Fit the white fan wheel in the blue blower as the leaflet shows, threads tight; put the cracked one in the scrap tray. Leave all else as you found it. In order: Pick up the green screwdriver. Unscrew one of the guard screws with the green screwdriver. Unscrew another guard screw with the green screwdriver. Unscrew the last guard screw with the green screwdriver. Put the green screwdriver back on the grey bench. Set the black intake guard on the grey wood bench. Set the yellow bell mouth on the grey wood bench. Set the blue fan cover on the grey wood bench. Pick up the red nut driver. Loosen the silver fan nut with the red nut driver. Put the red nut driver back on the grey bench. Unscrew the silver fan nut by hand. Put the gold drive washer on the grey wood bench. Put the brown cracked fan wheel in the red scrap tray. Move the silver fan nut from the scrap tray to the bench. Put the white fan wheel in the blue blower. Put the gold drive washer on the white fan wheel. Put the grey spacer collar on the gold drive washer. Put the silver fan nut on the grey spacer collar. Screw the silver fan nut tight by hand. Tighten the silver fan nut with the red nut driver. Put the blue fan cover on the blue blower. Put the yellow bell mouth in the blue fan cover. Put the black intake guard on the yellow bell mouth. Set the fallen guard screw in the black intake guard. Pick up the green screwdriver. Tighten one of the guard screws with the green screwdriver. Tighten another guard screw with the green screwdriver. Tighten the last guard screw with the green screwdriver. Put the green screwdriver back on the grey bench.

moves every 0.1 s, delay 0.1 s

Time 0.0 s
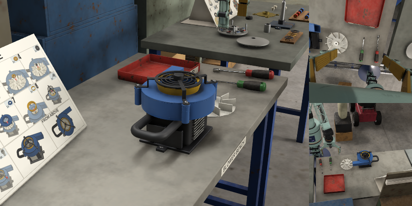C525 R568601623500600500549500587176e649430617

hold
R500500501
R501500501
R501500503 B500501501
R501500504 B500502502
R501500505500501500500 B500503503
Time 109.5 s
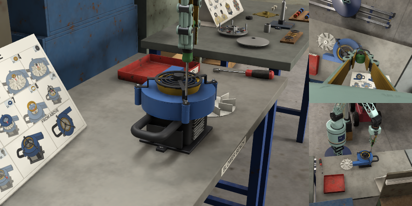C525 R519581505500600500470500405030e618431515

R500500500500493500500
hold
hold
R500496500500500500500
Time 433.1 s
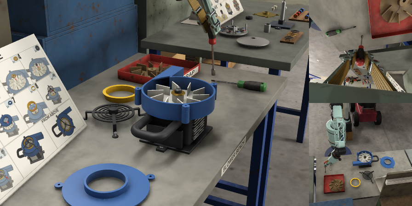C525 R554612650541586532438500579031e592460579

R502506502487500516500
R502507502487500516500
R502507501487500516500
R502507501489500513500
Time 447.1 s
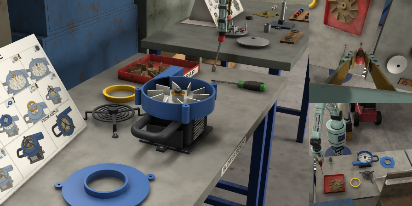C525 R570612660499600500537500593031e626446595

R540527484
R536530486
R534529486
R531532488
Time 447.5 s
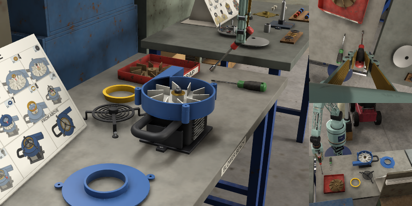C525 R586622653498600501538500593031e631444596

R527536489
R523539491
R519540492
R514537494
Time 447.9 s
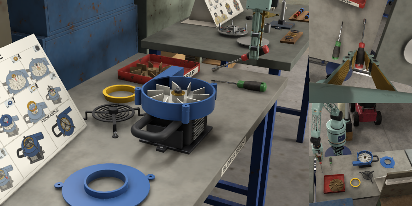C525 R597637649499600500537500593031e631448603

R509530496
R506523498
R504520499
R502514499
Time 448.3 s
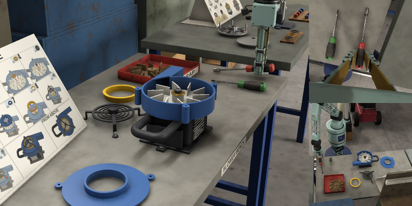C525 R601650647499600500537500593031e627456611

hold
hold
R500500500
hold
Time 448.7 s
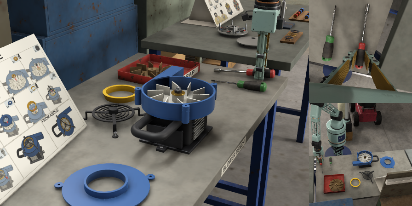C525 R602653646500600500537500593030e625458613

R500500500500500500513
hold
hold
hold
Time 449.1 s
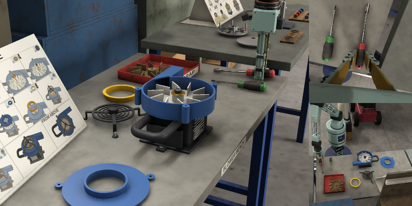C525 R602654646500600500537500593033e625458613

hold
hold
R500495500
R500484500
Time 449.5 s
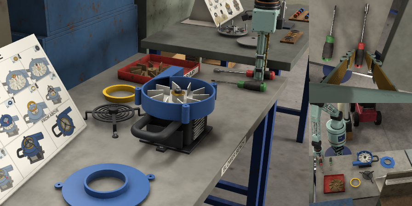C525 R602654646500600500537500593044e625458613

R501479500
R500483500
R498482497500500500540
R494471492500500499540
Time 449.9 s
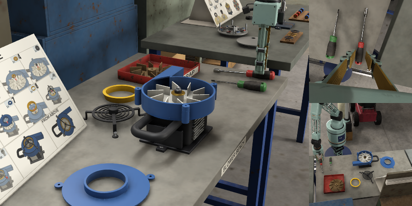C525 R602647646499600500537500593044e628453609

R487464480500500499540
R477471467499500500540
R470481458499499500540
R467484454499499500540
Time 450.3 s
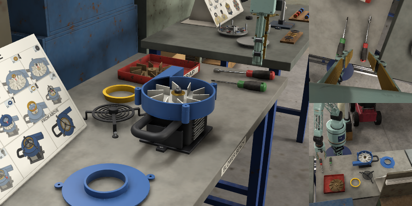C525 R597635639500600501538499593074e630445597

R467486453499499500535
R467485453
R467486452
R467486453
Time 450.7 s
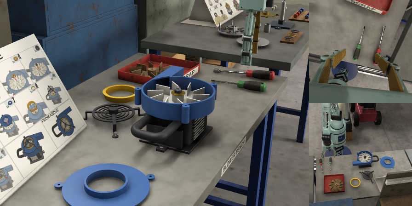C525 R583628620500600502537498593123e624440581

R468486453
R467486453497499501500
R467486453
R468486453
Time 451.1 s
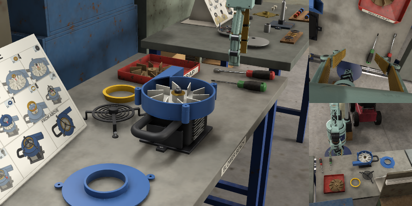C525 R569622601501600502536498593123e620437567

R467486453498499501500
R467486452
R467488452
R466491453497499501500
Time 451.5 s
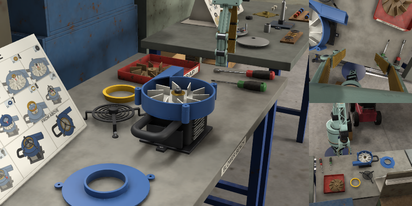C525 R555616582501600502536498593123e617435554

R466494452
R466497452
R466499451498499501500
R465501451
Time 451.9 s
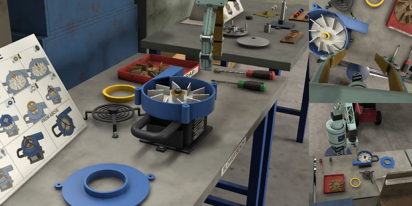C525 R542613563501600502535498594123e611436543

R473501461
R486500479
hold
hold
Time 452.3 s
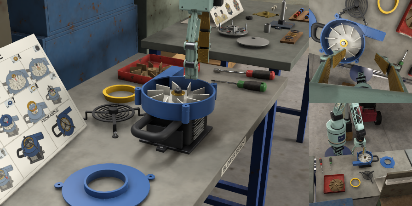C525 R531613548501600502534497594123e605438535

hold
R487500481
R473500462499499501500
R465500450
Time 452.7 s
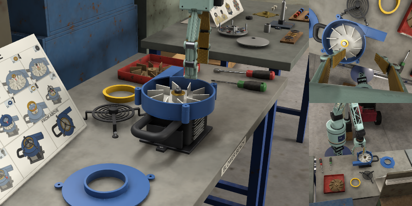C525 R529613546500600500534500594123e605438535

R466500452
R466500451499499500500
R466501451
R466500452
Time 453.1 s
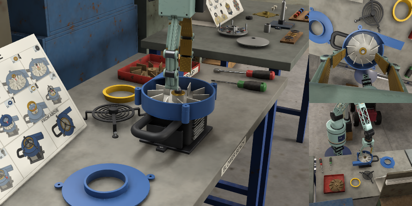C525 R515613526501600501533499594123e596443524

R467500452
R466500451
R466501451499499502500
R466502452
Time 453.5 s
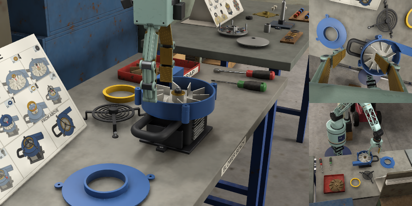C525 R501613507501600501533499594123e588450514

R467504453
R467509453498499501500
R468515454
R470526457
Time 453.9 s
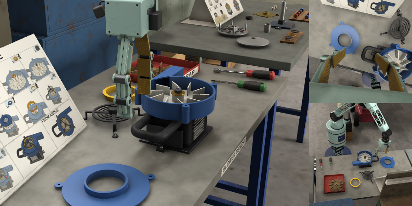C525 R487614487501600501532499595123e579459503

R473534461
R478543470
R483548477
R489543484
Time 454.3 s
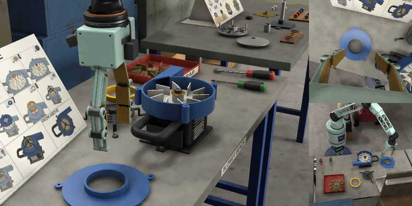C525 R475627472502600501531499595123e567474493

R492533489
R496517495
R499507498499499502500
hold
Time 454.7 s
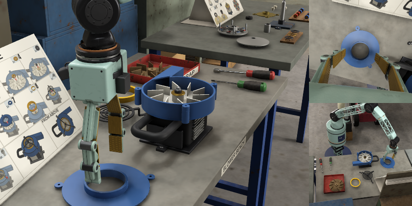C525 R471641467501600500531499595123e560483489

hold
hold
hold
hold
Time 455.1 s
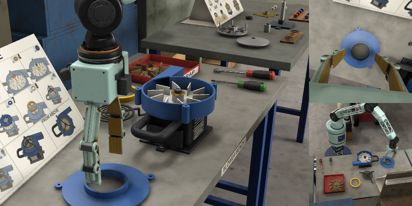C525 R472641467500600500530500595123e561483490

hold
R499513500
R498526501
R499530501
